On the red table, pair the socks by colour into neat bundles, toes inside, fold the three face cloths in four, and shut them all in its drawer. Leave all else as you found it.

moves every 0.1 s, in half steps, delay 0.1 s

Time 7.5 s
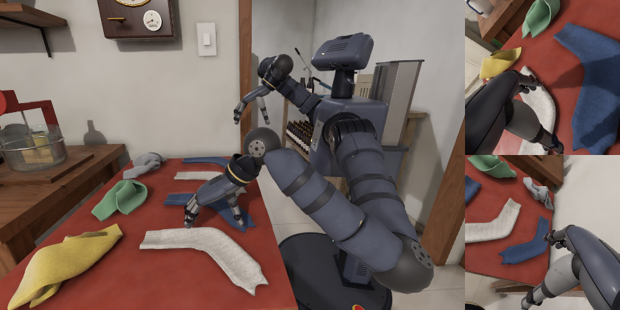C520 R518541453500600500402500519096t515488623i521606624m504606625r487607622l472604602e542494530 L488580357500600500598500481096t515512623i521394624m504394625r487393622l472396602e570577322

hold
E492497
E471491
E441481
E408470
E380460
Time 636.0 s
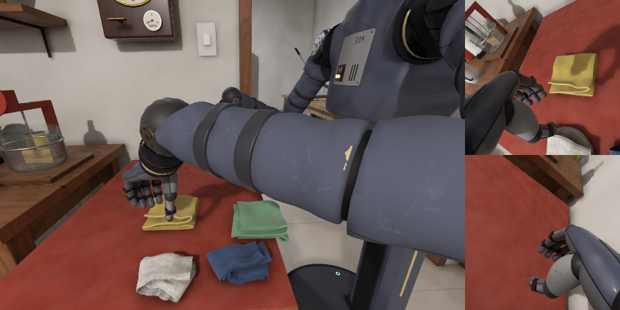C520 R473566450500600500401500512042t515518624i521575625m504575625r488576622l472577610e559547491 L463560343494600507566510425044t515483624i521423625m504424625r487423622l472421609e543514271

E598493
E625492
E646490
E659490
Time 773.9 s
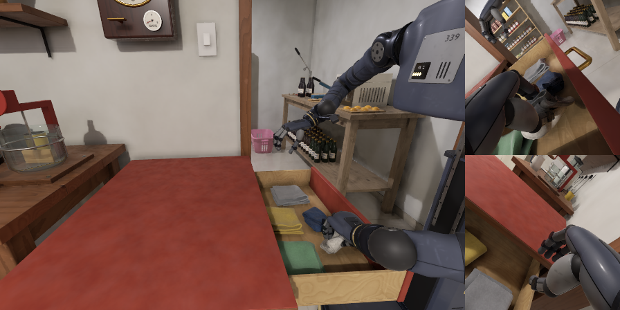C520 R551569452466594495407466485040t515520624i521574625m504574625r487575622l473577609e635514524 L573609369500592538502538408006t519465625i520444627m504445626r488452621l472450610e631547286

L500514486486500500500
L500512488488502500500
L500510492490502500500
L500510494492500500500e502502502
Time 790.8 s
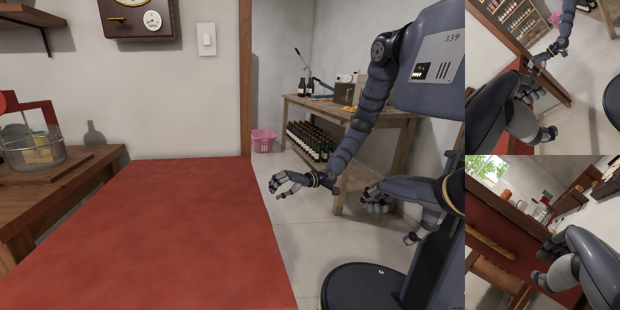C520 R541604429423562485439422489025t515527624i521567625m504567625r487568622l472570609e647554485 L576567335497597525510525404056t515489624i521418625m504418625r487418621l472415609e638504256

R527474517502502488500t500493500i500506500m500506500r500506500l500506500
R525474517502500488500l500504500
R525474517502500486500t500494500i500506500m500505500r500506500l500506500
R523474517504502486500m500504500r500504500l500504500
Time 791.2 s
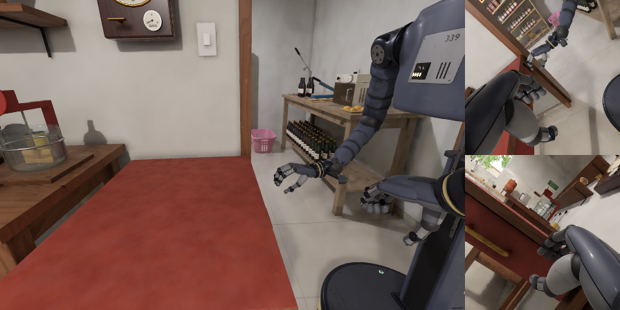C520 R547599433430570487431428488039t515520624i521573625m504574625r487574622l473576609e657550487 L576567335497597525510525404056t515489624i521418625m504418625r487418621l472415609e638504256

R523472517504502486500t500494500i500506500m500506500r500505500l500505500
R521470517502502486500m500504500
R519468519502500486500t500495500i500505500m500505500r500505500l500505500
R517466519502500486500
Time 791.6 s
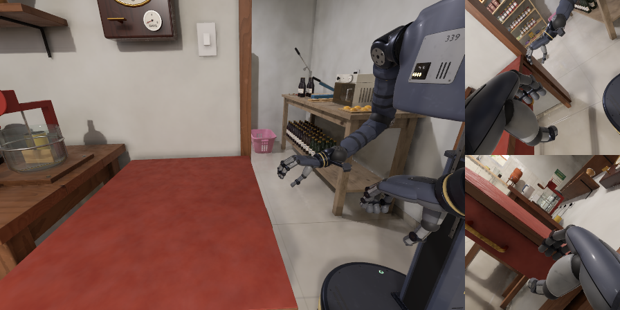C520 R553593436437577489424436487051t515514624i521580625m504580625r487580622l473582609e666547487 L576567335497597525510525404056t515489624i521418625m504418625r487418621l472415609e638504256

R517468519503502484500t500496500i500504500m500504500r500505500l500504500
R515472517503502484500m500503500l500503500
R512478514502500488500t500497500i500503500m500503500r500503500
R508486508502500492500
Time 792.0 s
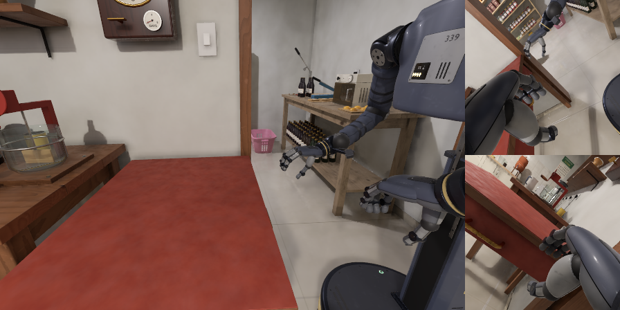C520 R556587440446584491418445486059t515510624i521584625m504584625r487585622l473587609e662540499 L576566335497597525510525404056t515489624i521418625m504418625r487418621l472415609e638504256

R506492504502500494500i500501500
hold
hold
hold
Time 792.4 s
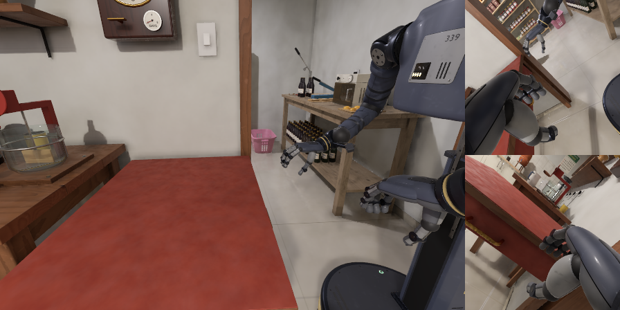C520 R557585441449585492416448486062t515509624i521585625m504585625r487586622l473588609e661538501 L576567335497597525510525404056t515489624i521418625m504418625r487418621l472415609e638504256

hold
hold
hold
hold
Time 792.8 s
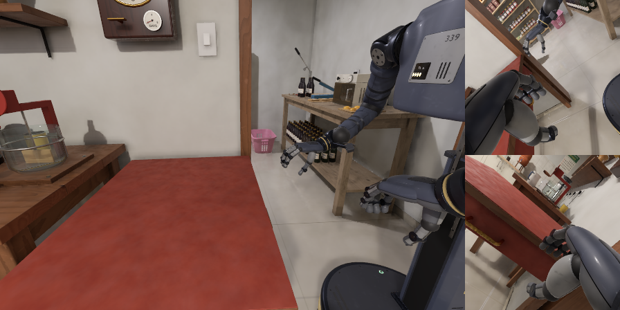C520 R557585441449585492416448486062t515509624i521585625m504585625r487586622l473588609e661538501 L576567335497597525510525404056t515489624i521418625m504418625r487418621l472415609e638504256

hold
hold
hold
hold
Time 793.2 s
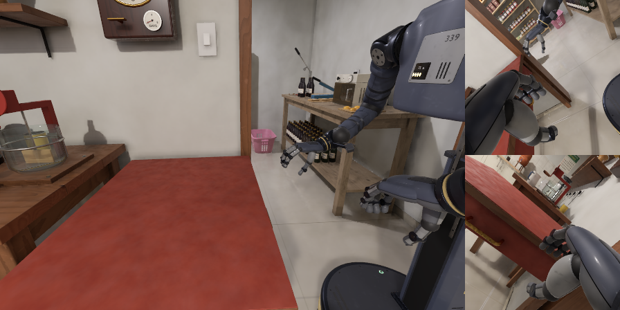C520 R557585441449585492416448486062t515509624i521585625m504585625r487586622l473588609e661538501 L576567335497597525510525404056t515489624i521418625m504418625r487418621l472415609e638504256

done
